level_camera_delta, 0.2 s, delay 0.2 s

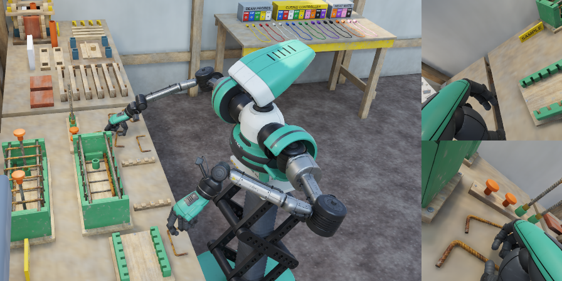R -371 1264 1901, -10 99 0, -99 -10 -10, 9, tips 18 30 106, 18 64 108, 6 43 74, -10 40 66, -21 39 60. L -8 1010 1039, 0 100 0, 88 0 47, 41, tips 15 -19 125, 24 -74 125, 6 -74 126, -9 -40 65, -21 -39 60. Base. Camera 1284, 4 55 83, 100 -7 0

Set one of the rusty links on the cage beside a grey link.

R500516500500500500499t500500500i500500500m500500500r500500500l500500500 L500500500500500500499t500500500i500500500r500500500l500500499 B500500500
